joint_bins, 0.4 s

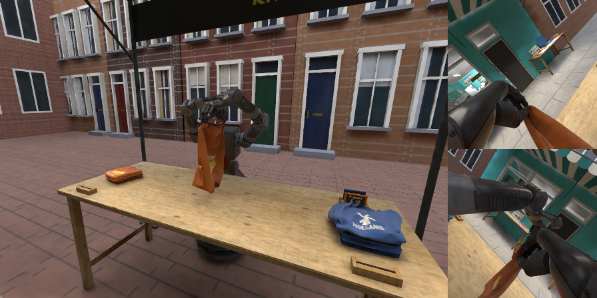R joints 151 -6 -85 77 77 -73 73, 441 216 451, 46 19 -86, 80 32 50, 0, tips 16 46 121, 21 59 126, 4 56 123, -12 53 121, -28 56 109. L joints 138 37 -96 59 109 -59 0, 665 218 451, 38 -19 -91, -82 40 -42, 0, tips 17 -44 122, 22 -59 125, 4 -57 125, -12 -53 121, -27 -55 109. Torso joints 183. Base. Camera 1568 746 545, -88 -41 -22, -42 91 0

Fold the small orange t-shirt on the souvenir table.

120 150 125 165 126 122 149 0 128 128 128 128 128 128 128 128 128 128 128 128 128 128 128 122 129 124 156 115 142 152 0 128 128 128 128 128 128 128 128 128 128 128 128 128 128 128 128 128 128 128
